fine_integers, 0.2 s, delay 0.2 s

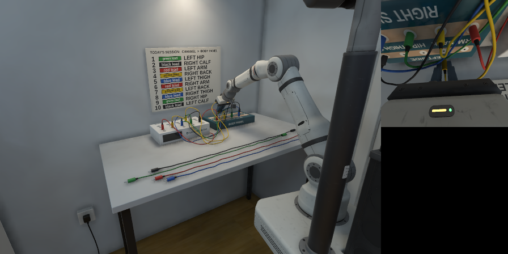R 807 86 100, 64 13 -76, -20 98 -1, 13. Base. Camera -399 573 427, 92 -22 -32, -24 -97 -4
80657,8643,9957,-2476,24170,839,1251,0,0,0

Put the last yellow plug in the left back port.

80549,8660,9477,-2508,24185,825,0,-4,1,-5
